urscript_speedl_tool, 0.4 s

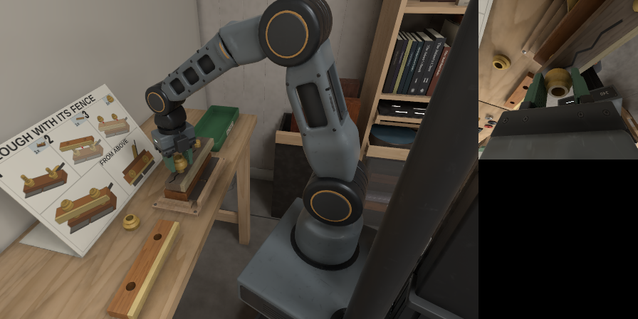R -175 450 616, 1 100 0, 77 -1 64, 43. Base. Camera 580, -1 59 81, 100 2 0

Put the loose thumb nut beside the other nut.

speedl(in_tool([0.000, 0.000, -0.002, 0.00, 0.00, -0.33]), a=5)
rq_move(175)
set_base([0.000, 0.000, 0.000])
